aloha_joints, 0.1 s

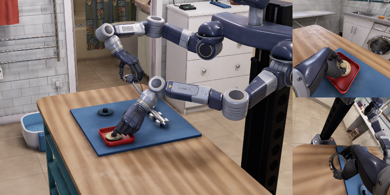R joints 64 101 -90 64 132 -115 -117, 413 -381 98, 0 0 -100, -59 80 0, 69, tips 15 7 125, 21 91 125, 4 90 126, -12 86 122, -27 86 110. L joints -1 79 -79 56 28 -67 121, 714 -60 39, 44 -46 -77, -73 -68 -1, 7, tips 15 -32 124, 15 -62 125, 6 -45 63, -10 -42 56, -22 -41 51. Torso joints 465. Base. Camera 1536 1210 817, -56 -73 -39, -80 61 1
[-0.013, 1.386, -1.374, 0.980, 0.483, -1.177, 2.110, 0.07, 0.015, -0.032, 0.124, 0.015, -0.062, 0.125, 0.006, -0.045, 0.063, -0.010, -0.042, 0.056, -0.022, -0.041, 0.051, 1.119, 1.766, -1.563, 1.117, 2.310, -2.011, -2.046, 0.72, 0.015, 0.007, 0.125, 0.021, 0.091, 0.125, 0.004, 0.090, 0.126, -0.012, 0.086, 0.122, -0.027, 0.086, 0.110, 0.465, 0.000, 0.000, 0.000]

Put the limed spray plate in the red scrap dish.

[-0.013, 1.387, -1.373, 0.979, 0.485, -1.178, 2.107, 0.06, 0.015, -0.031, 0.124, 0.015, -0.062, 0.125, 0.006, -0.045, 0.063, -0.011, -0.042, 0.056, -0.022, -0.041, 0.051, 1.118, 1.765, -1.564, 1.116, 2.310, -2.011, -2.046, 0.56, 0.016, 0.036, 0.121, 0.021, 0.069, 0.125, 0.004, 0.081, 0.124, -0.012, 0.085, 0.122, -0.027, 0.088, 0.109, 0.465, 0.000, 0.000, 0.000]
